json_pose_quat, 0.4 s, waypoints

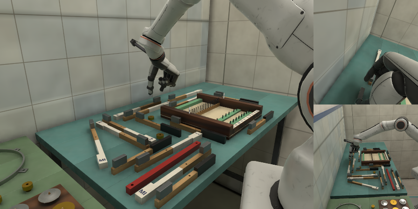R 616 -609 81, 32 -11 -94, -34 -94 0, 33, tips 21 29 176, 22 104 178, 9 62 105, -14 57 94, -30 56 85. Base. Camera 188 339 350, 39 -86 -31, -91 -41 -1
{"arm": {"position": [0.616, -0.609, 0.081], "rotation": [0.030, 0.971, -0.170, 0.168], "gripper": 0.033, "thumb": [0.021, 0.029, 0.176], "index": [0.022, 0.104, 0.178], "middle": [0.009, 0.062, 0.105], "ring": [-0.014, 0.057, 0.094], "little": [-0.030, 0.056, 0.085]}, "base": [0.000, 0.000, 0.000]}

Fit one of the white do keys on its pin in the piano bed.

{"arm": {"position": [0.616, -0.611, 0.041], "thumb": [0.021, 0.028, 0.177], "ring": [-0.015, 0.057, 0.093], "little": [-0.029, 0.055, 0.084]}}
